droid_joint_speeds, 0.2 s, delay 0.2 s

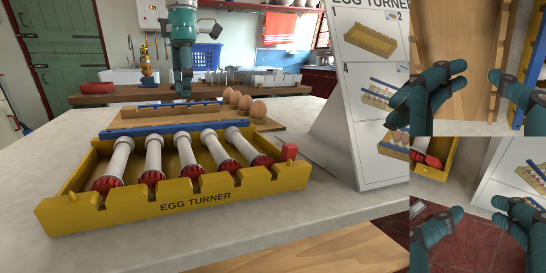R joints 102 70 -69 135 -102 74 -57, 428 -99 122, 32 23 -92, 83 -54 16, 32, tips 0 -25 145, 12 24 147, -12 24 146. L joints 113 68 -89 94 -79 81 -95, 539 226 103, 1 2 -100, -81 -58 -2, 24, tips 0 21 145, 12 -20 146, -12 -20 147. Torso joints 424. Base. Head 22 25. Camera 187 35 169, 84 34 -42, 38 -93 0

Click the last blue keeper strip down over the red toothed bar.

[0.00, 0.00, 0.00, 0.00, 0.00, 0.00, 0.00, 0.75, 0.000, 0.000, 0.000, 0.000, 0.000, 0.000, 0.000, 0.000, 0.000, -0.13, -0.31, 0.05, -1.19, 0.06, 0.13, -0.88, 0.81, 0.000, 0.000, 0.000, 0.000, 0.000, 0.000, 0.000, 0.000, 0.000, 0.000, 0.000, 0.000, 0.00, 0.00, 0.00]
